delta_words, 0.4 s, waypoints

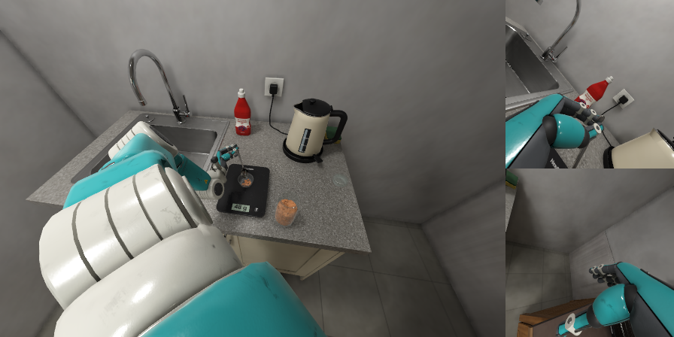R 398 125 -48, 0 100 0, 84 0 54, 63, tips 10 -8 81, 14 69 82, 3 70 83, -8 70 80, -19 69 68. L -57 378 412, 78 -15 61, 59 -15 -80, 0, tips 10 -26 82, 14 -35 83, 3 -33 83, -8 -30 80, -17 -30 72. Head 54 49. Camera 543, 0 76 65, 100 0 0

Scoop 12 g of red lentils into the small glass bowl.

R right 0 L right 8 up 10 near 11 tipaway 6 tipleft 4t500488495i499506498m499504498r501502499l500500500 E499500
